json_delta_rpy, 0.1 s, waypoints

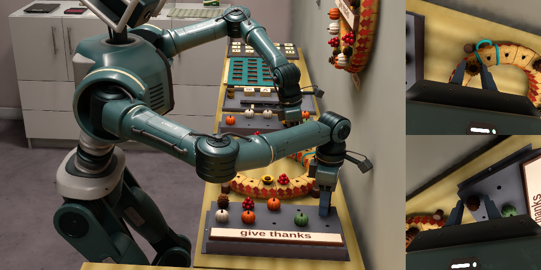R 563 -238 50, 0 0 -100, -25 -97 0, 46. L 521 107 58, 22 0 -98, 1 -100 0, 33. Base. Camera 359 -1385 769, -7 90 -43, 100 8 0

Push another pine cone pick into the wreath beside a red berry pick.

{"right": {"position": {"x": 0.4, "y": -0.2, "z": -1.0}, "rotation": {"roll": 0.0, "pitch": 0.1, "yaw": 0.0}}, "left": {"position": {"x": -0.3, "y": 0.0, "z": -7.2}, "rotation": {"roll": 0.1, "pitch": 0.6, "yaw": -0.5}, "grip": 0.00}, "base": {"forward": -0.5, "left": -0.2, "turn_left": 0.0}}
